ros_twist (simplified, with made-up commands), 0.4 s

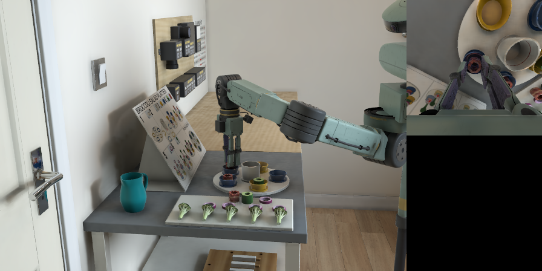R 690 -101 61, 0 0 -100, -53 85 0, 29. Base. Camera 647 1368 545, 9 -96 -26, -100 -8 -3

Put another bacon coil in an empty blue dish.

twist: {linear: {x: 0.000, y: 0.002, z: -0.014}, angular: {x: 0.00, y: 0.00, z: 0.00}}
gripper: {position: 0.025}
cmd_vel: {linear: {x: 0.000, y: 0.000}, angular: {z: 0.000}}
